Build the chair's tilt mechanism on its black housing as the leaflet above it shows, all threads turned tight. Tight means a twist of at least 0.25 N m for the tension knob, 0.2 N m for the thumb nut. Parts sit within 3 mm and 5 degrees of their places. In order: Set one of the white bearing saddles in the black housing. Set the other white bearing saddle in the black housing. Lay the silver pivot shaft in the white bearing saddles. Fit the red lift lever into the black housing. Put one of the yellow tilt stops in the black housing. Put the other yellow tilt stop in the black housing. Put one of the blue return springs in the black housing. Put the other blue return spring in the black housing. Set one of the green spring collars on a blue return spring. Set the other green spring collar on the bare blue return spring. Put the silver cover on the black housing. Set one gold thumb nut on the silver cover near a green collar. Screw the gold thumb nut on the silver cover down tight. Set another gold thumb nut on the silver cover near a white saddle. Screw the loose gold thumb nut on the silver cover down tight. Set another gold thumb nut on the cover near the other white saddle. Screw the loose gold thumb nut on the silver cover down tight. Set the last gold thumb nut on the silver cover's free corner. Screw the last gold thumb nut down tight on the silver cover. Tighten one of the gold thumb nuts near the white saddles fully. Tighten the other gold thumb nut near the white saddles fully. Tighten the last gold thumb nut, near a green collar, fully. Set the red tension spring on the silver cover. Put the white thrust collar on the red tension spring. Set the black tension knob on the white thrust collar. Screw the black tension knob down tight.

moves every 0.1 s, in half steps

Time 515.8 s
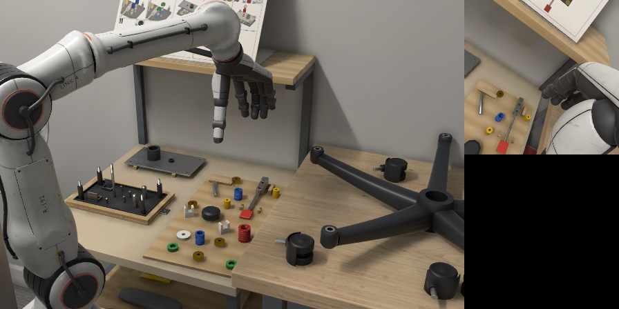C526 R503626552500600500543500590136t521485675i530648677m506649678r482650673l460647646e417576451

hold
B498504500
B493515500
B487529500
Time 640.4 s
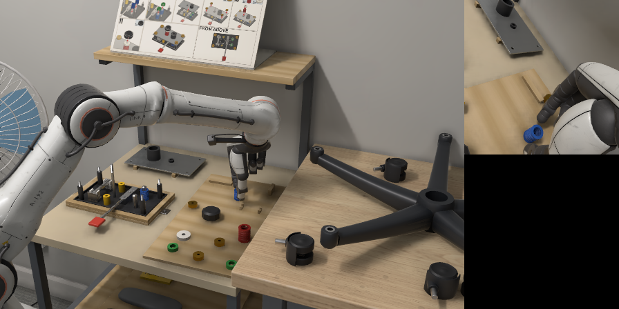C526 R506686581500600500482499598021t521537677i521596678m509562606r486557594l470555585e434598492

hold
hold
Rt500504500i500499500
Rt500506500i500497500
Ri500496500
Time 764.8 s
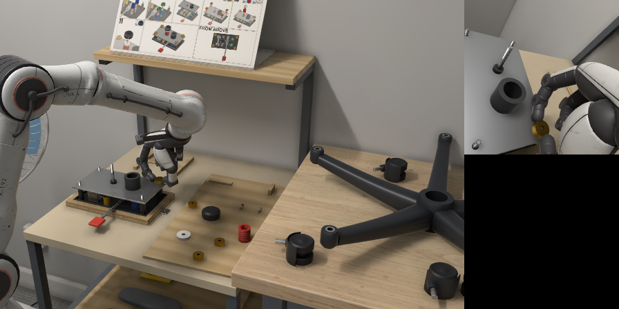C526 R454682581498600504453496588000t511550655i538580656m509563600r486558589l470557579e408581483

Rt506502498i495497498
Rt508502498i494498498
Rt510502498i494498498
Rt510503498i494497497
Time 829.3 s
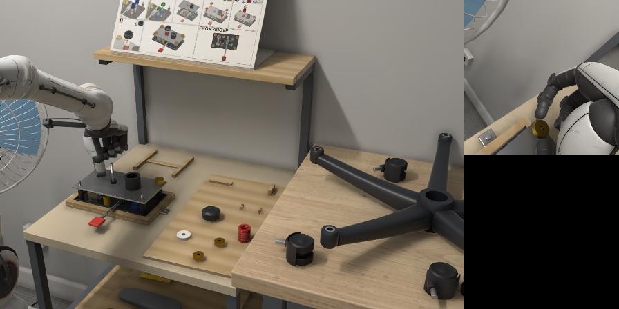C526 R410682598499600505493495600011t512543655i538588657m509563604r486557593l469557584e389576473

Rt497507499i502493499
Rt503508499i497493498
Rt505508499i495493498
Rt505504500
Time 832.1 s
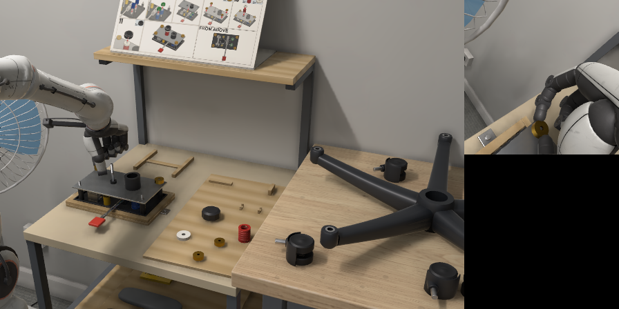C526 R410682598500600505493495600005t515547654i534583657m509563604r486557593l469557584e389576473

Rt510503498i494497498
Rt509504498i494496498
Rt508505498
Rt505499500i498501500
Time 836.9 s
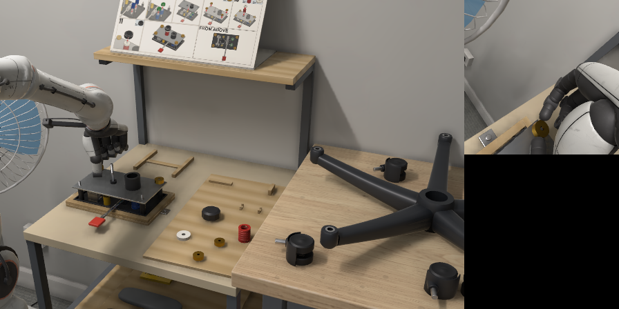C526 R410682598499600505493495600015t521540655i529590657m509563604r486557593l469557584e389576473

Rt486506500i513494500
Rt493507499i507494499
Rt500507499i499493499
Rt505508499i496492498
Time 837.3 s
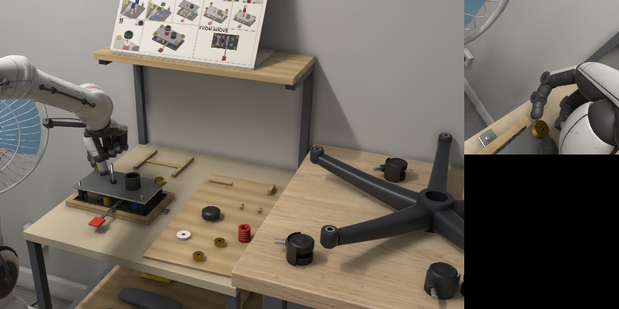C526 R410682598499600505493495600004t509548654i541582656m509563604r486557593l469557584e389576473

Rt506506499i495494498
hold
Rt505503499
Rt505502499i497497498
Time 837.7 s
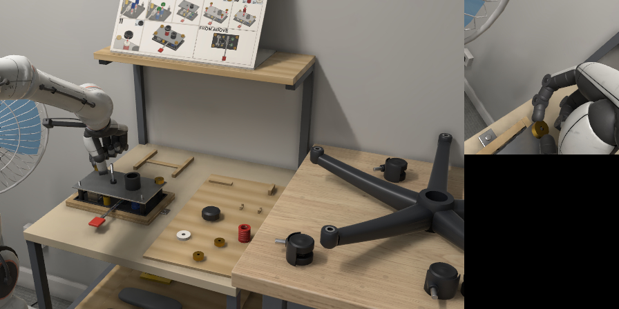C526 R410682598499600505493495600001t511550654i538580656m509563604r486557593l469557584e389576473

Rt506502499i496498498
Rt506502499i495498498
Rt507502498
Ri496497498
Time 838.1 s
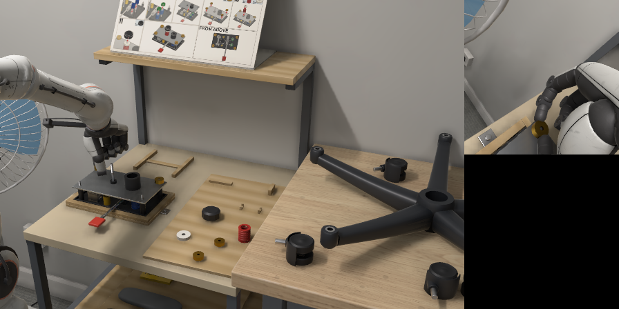C526 R410682598499600505493495600005t515547654i534583657m509563604r486557593l469557584e389576473

Rt506503498
Rt504504499
Rt502502499i499499498
Rt500497500i501503500
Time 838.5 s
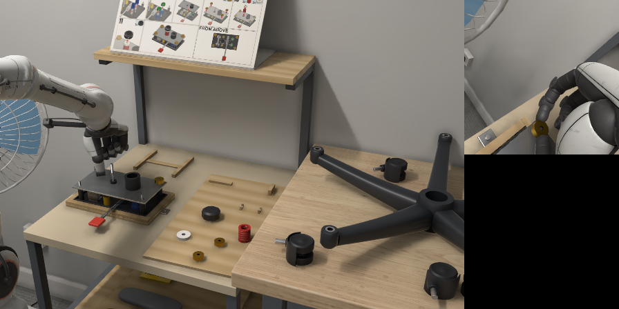C526 R410682598499600505493495600007t517545654i531584656m509563604r486557593l469557584e389576473

Rt499495500i501505500
Rt500495500i500505500
Rt503497500i498503500
Rt506498500i496502500
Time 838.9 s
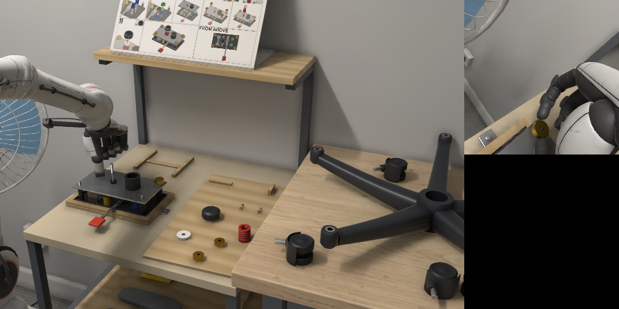C526 R410682598499600505493495600015t518540654i531590656m509563604r486557593l469557584e389576473

Rt506499500i495501500
Rt499500500i501500500
Rt501501500i498502500m500499501r500500501
Rt502501500i497502500m499499501l501499501
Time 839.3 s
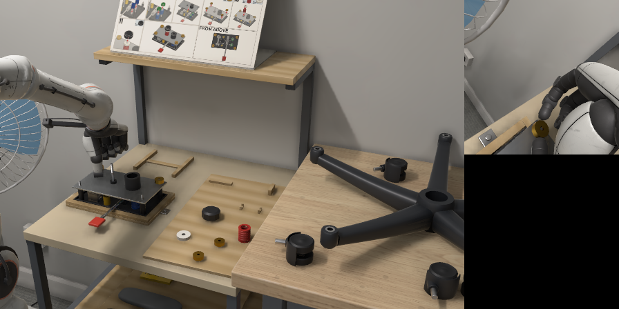C526 R410682598499600505493495600016t521539654i529591656m509563605r486557593l469557584e389576473

Ri496502500
R501500498498500499500
hold
R498500499
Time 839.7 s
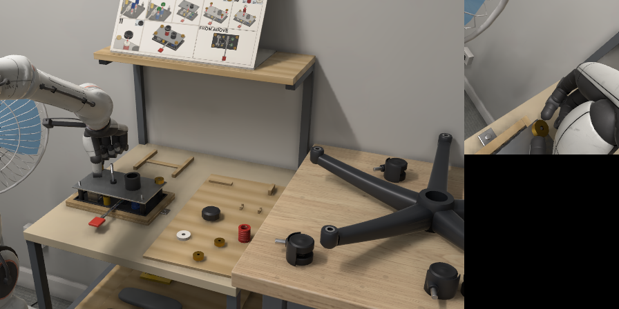C526 R410682598500600504493496600016t524540654i525593656m509562605r486557594l470556585e389576473

R498500499499500502500
hold
R501498498500500500500
Rt500501500
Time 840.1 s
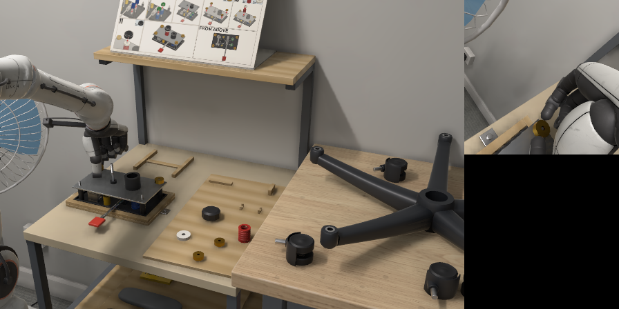C526 R410682598500600503493497600016t524540654i525593656m509562605r486557594l470556585e389576474

Rt500506500i500495500
hold
R501498498t500499500i500495500
Ri500495500
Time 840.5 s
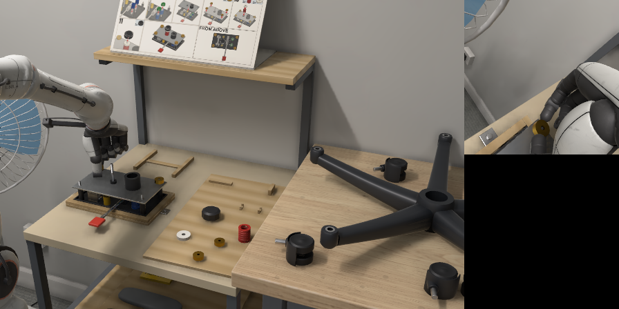C526 R410682598500600504493496600011t524543655i525588657m509562605r486557594l470556585e389576473

Rt500498500i500495500
Ri501495500
Rt500502500i500499499
Rt501505499i501497498m500500497r500500497l500500497
Rt501506498i501496497m500500495r500500496l501500496
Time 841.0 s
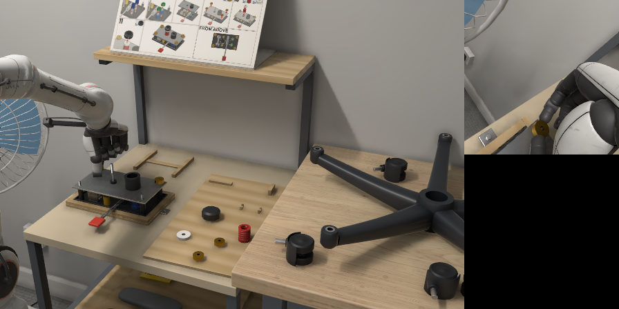C526 R410682599500600503493497600010t524542654i525586657m509562604r486557593l470556584e389576474

Ri501495498r500500496
Rt500504499m500500495r500500496l501501496
Rt500502500i500497499m500500496r500500496
Rm500500496r500501496l500501497
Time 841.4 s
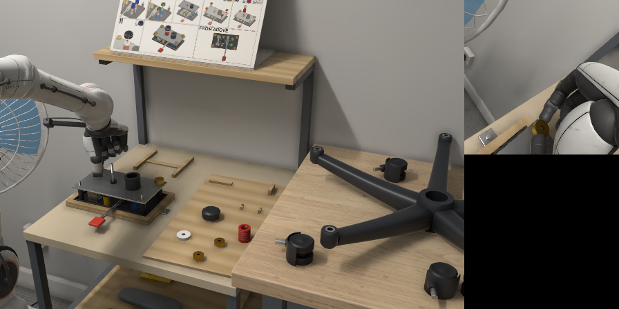C526 R410682598500600503493497600009t524543654i526585657m509562597r486557587l470557578e389576474

Rm500501498
Rr499502499
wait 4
Rt501504499i501496499m500500501r500500501l500500501
Rt500497500i500503500m500500503r500500503l500500502
Rt499495500i500505500m500500504r500499504l500499503
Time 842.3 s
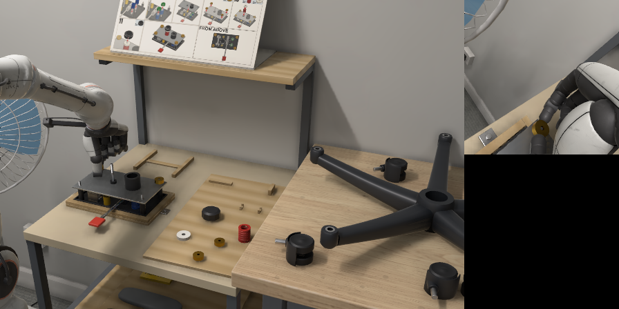C526 R410682598500600503493497600010t524542655i526586657m509562597r486559586l469557578e389576474

Rt495496500i504504500m500500504r500500504l501499503
Rt490500500i510500500m500500504r500500503l501500503
Rt486504500i513495500r500500503
Rt488506500i511494500m500500502l501500502
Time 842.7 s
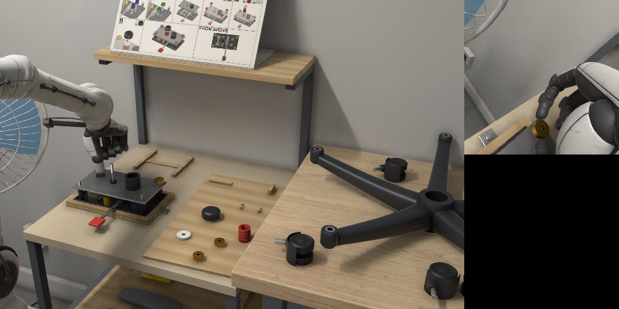C526 R410682598500600503493496600013t513541655i536588657m509562602r486558591l470557582e389576474

Rt495506500i505494500m500501502r500500502
Rt501507500i499494499l500500501
Rt505508499i495492498m500500502r500500501l500500501
Rt506506499r500500501
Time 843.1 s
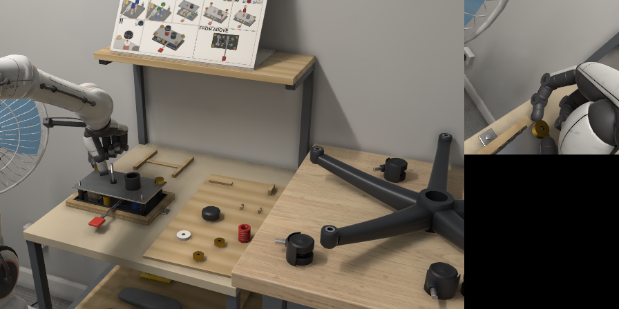C526 R410682598500600503493497600002t510549655i539581657m509563604r486558593l470556584e389576474

Rm500500501
Rt506503499i496496498r500500501
Rt507502498i495497497l501500501
Rt508502498i494497497m500500501
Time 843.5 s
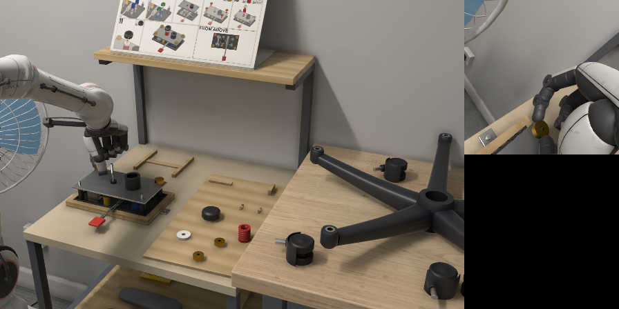C526 R410682599500600504493496600004t513547655i536582657m509563605r486558594l470556584e389576474

Rt508502498i493497497
Rt508503498i493497497
Rt508503498i495496497
Rt507504498i496496498
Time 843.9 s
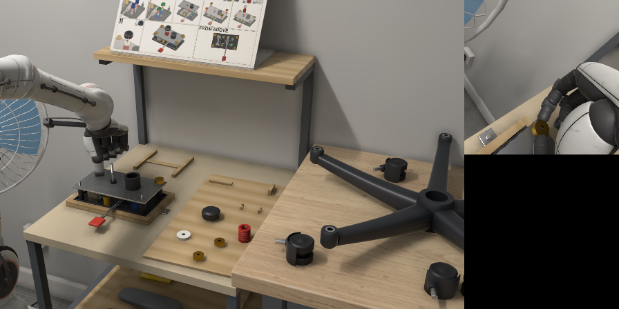C526 R410682598500600503493497600008t521544655i528585657m509563606r486558594l470556585e389576474

Rt504499500i498501500r500500501
Rt502496500i499503500
Rt501495500i500505500
Rt498496500i502504500
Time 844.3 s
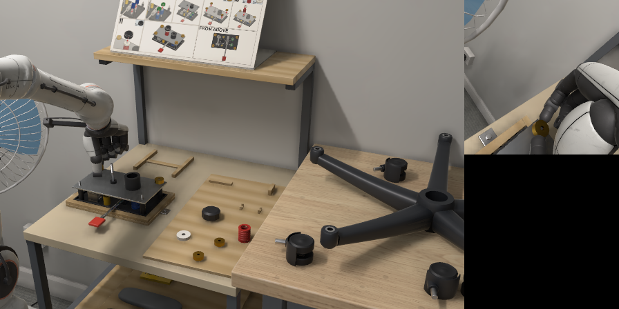C526 R410682598500600503493497600013t524541654i526588657m509563606r486558595l470556585e389576474

Rt492499500i507501500
Rt487503500i512497500
Rt486506500i513494500
Rt492506500i508494500
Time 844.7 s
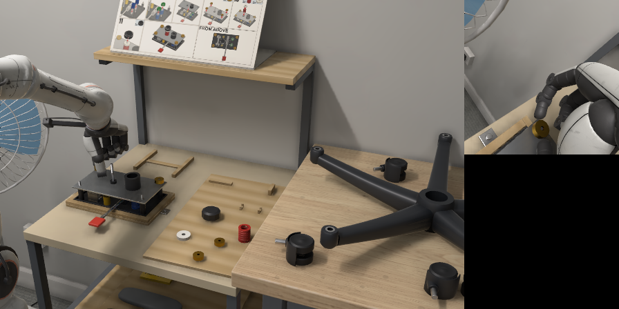C526 R410682598500600503493496600011t511542655i538586657m509563606r486558595l470556585e389576474

Rt498507500i501494499
Rt504507499i496493498
Rt505508499i495493498
Rt505504499
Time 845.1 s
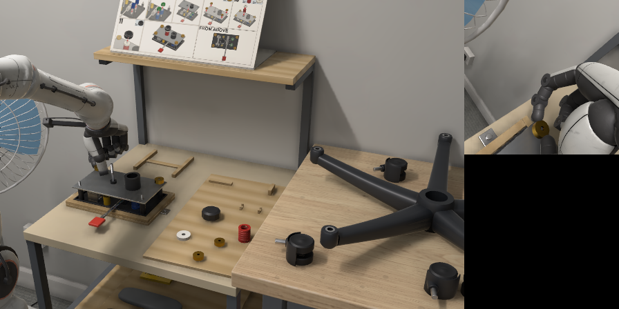C526 R410682598500600503493497600001t510549654i539580656m509563606r486558595l470556585e389576474

Rt505502499i496496498
Rt506501499i496497498
Rt507501499i495498498
Rt508502499i494498498
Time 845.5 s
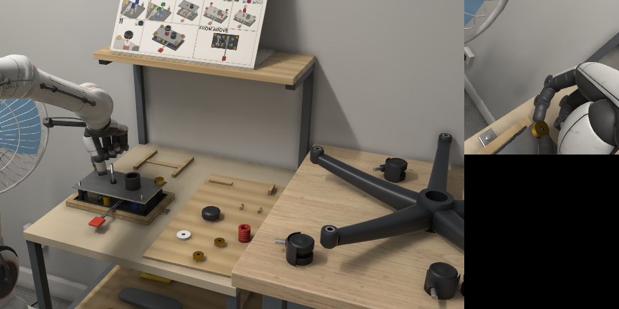C526 R410682599500600503493496600004t514547655i535582657m509563606r486558595l470556585e389576474

Rt509502498i494497497
Rt508503498i494497498
Rt507504498i495496498
Rt506504498
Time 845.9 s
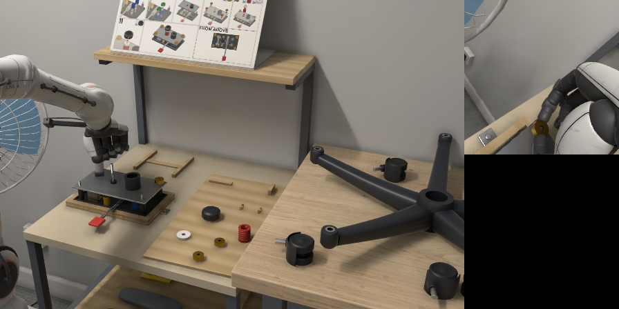C526 R410682598500600503493497600008t521544655i527584657m509563606r486558595l470556585e389576474

Rt503497500i499502500
Rt502495500i500505500
Rt500495500i501505500
Rt494497500i505503500
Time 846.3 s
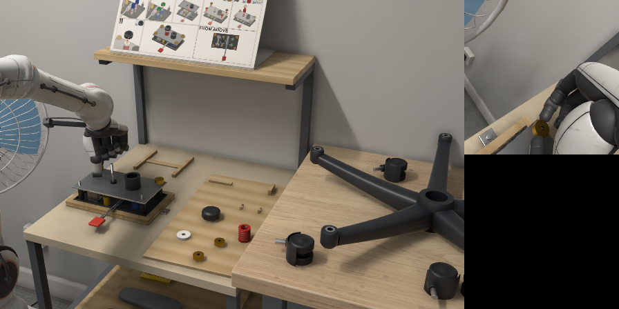C526 R410682598500600503493497600015t524540655i526589657m509563606r486558595l470556585e389576474

Rt488501500i510499500
Rt486505500i513495500
Rt490507500i510494500
Rt496507500i504494499
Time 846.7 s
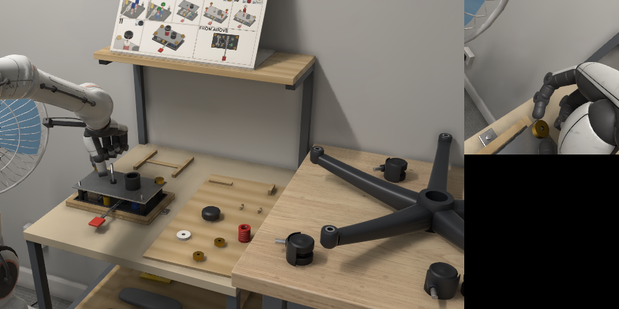C526 R410682598500600503493497600009t509543655i540585657m509563606r486558595l470556585e389576474

Rt502507499i498493498
Rt505508499i495492498
Rt505505499
Rt504503500i496497499
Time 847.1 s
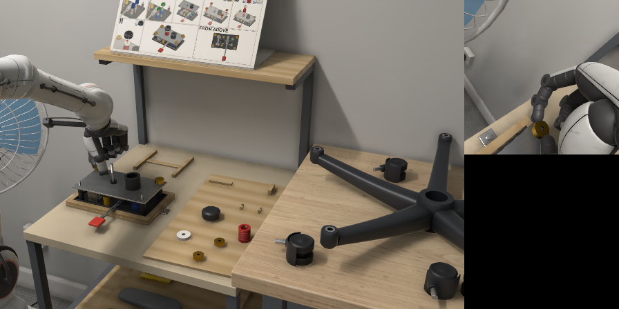C526 R410682598500600504493496600000t511550654i539579657m509563606r486558595l470556585e389576474

Rt506502499i496497498
Rt507501499i495498498
Rt508501498i495498497
Rt508502498i494498497
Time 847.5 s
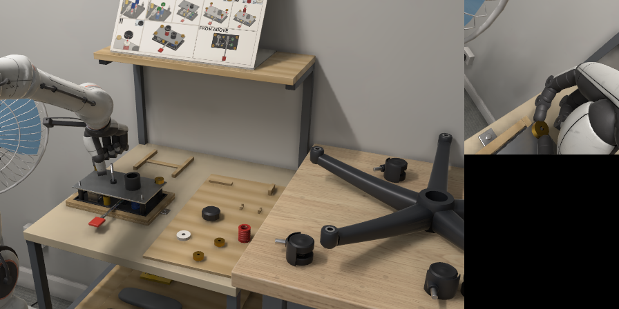C526 R410682599500600503493496600005t515547655i534582657m509563606r486558595l470556585e389576474

Rt508502498i494497498
Rt508503498i494497498
Rt507504498
Rt504499500i498501500
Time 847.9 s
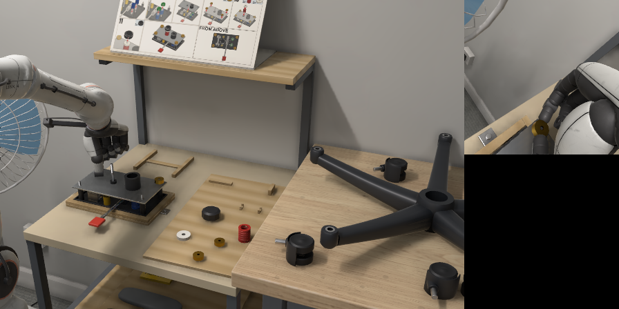C526 R410682598500600503493497600009t522544654i526584656m509563606r486558595l470556585e389576474

Rt502496500i500504500
Rt501495500i500505500
Rt497496500i503504500
Rt491500500i508500500
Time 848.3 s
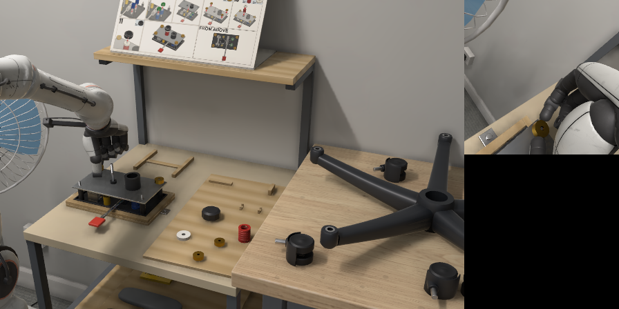C526 R410682598500600503493496600016t523539654i527589657m509563606r486558595l470556585e389576474

Rt486504500i512496500
Rt487506500i512494500
Rt493506500i506494500
Rt500507500i500494499
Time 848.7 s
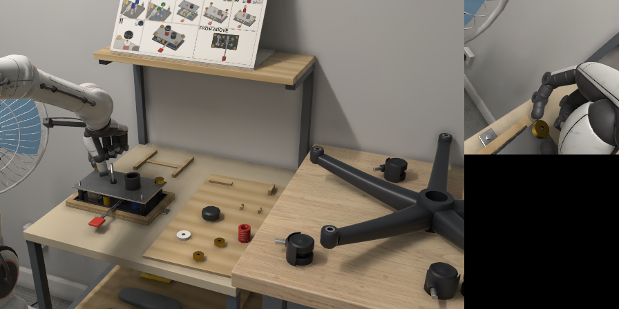C526 R410682598500600503493496600008t508544654i541584657m509563606r486558595l470556585e389576474

Rt504508499i496493498
Rt505507499i496493498
Rt505503499i497496498
Rt505502499i496497498
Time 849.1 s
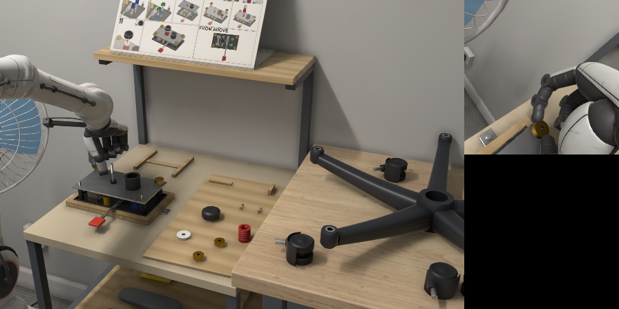C526 R410682598500600504493496600000t511550654i538579656m509563606r486558595l470556585e389576474

Rt506501499i495498498
Rt507501499i494498498
Rt508501499i494498498
Rt509502498i494497498
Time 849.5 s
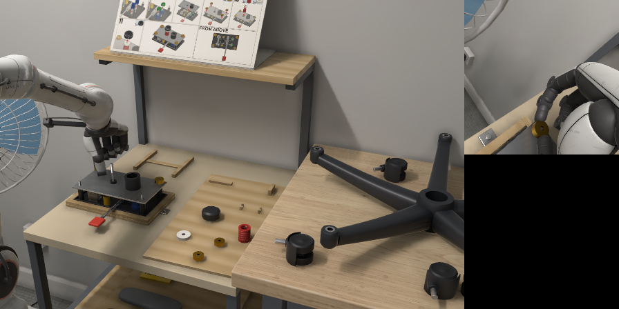C526 R410682599500600503493497600006t516546655i532583657m509563606r486558595l470556585e389576474

Rt509503498i495497498
Rt508504498i496496498
hold
Rt502497500i498503500
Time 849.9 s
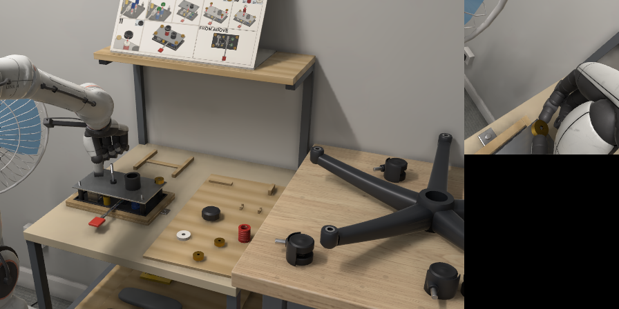C526 R410682598500600504493496600009t523543655i526584657m509563606r486558595l470556585e389576474

Rt501495500i500506500
Rt499495500i501505500
Rt493498500i506502500
Rt488502500i511498500
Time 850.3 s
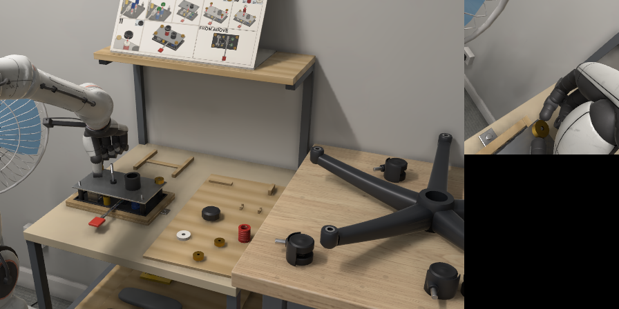C526 R410682598500600503493496600017t521538655i528590657m509563606r486558595l470556585e389576474

Rt486506500i513495500
Rt491507500i509494500
Rt497507500i502493499
Rt503507499i497493498
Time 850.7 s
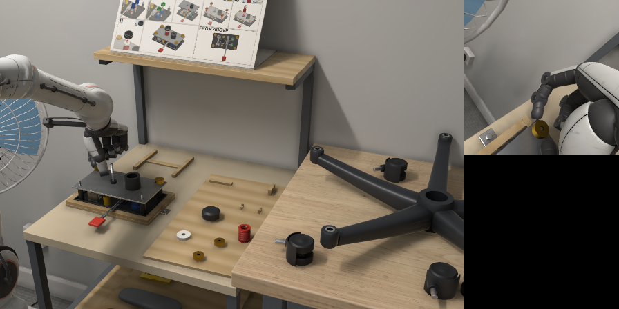C526 R410682598500600503493497600006t508546655i541583657m509563606r486558595l470556585e389576473

Rt505507499i495493498
Rt505504499
Rt505502500
Rt506502499i497497498
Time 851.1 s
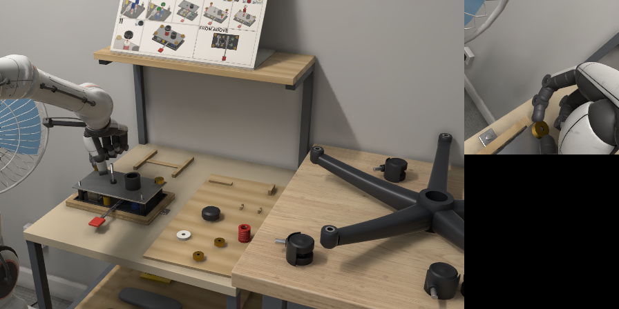C526 R410682599500600504493496600001t511549655i538580656m509563606r486558595l470556585e389576474

Rt507501499i495498498
Rt508501498i494498498
Rt509502498i494498498
Rt509503498i494497498
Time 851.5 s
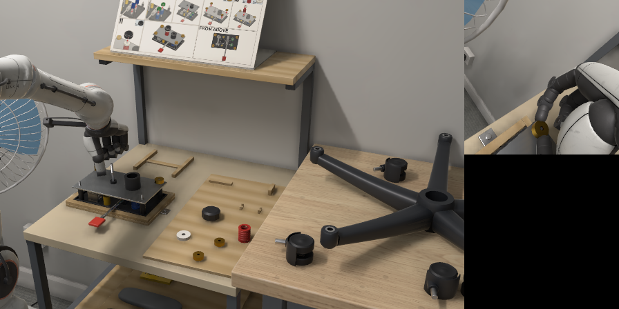C526 R410682599500600503493497600006t517545655i532583657m509563606r486558595l470556585e389576474

Rt509504498i495497498
Ri496496498
Rt504498500i498502500
Rt502495500i499505500
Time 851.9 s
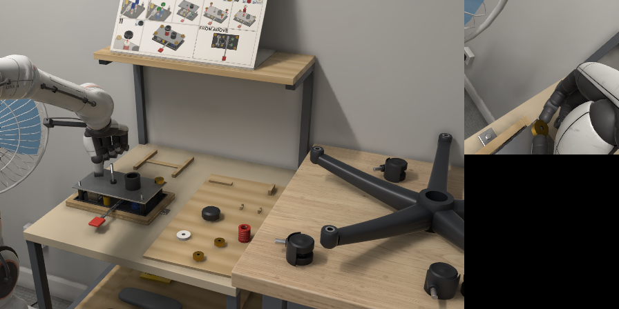C526 R410682598500600504493496600010t523543655i525585657m509563606r486558595l470556585e389576474

Rt501495500i500505500
Rt496497500i504503500
Rt490501500i510499500
Rt486505500i513496500
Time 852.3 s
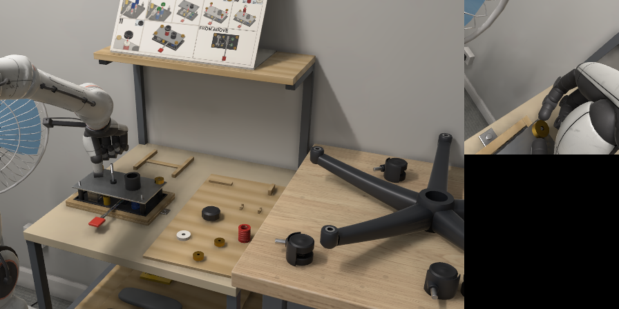C526 R410682598500600503493496600016t519539655i531589657m509563606r486558595l470556585e389576474

Rt487506500i511494500
Rt495506500i505494500
Rt501507500i499493499
Rt505508499i495492498
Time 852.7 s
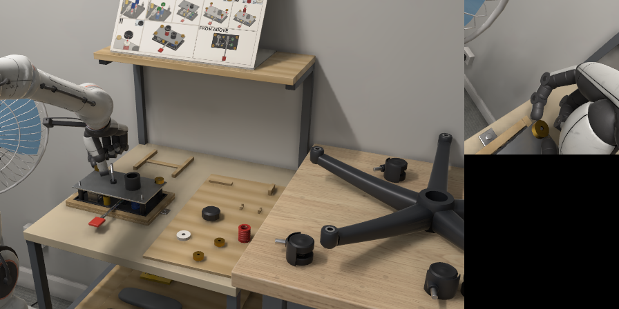C526 R410682598500600503493496600004t508547655i540581657m509563606r486558595l470556585e389576473

Rt506506499
hold
Rt504502499i497497498
Rt505502499
Ri496497498
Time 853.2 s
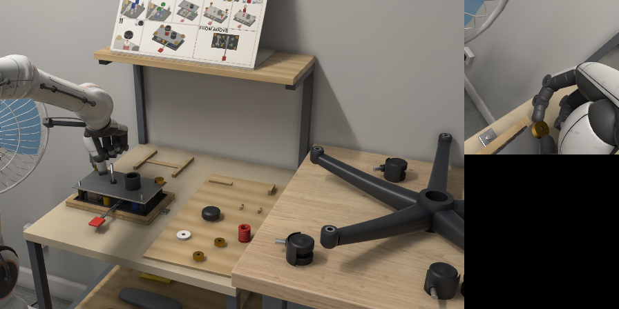C526 R410682599500600503493496600001t511549655i537580657m509563606r486558595l470556585e389576474

Rt506502499i496497498
Rt507502499i496497498
Ri497497498
Rt506502498i497497497
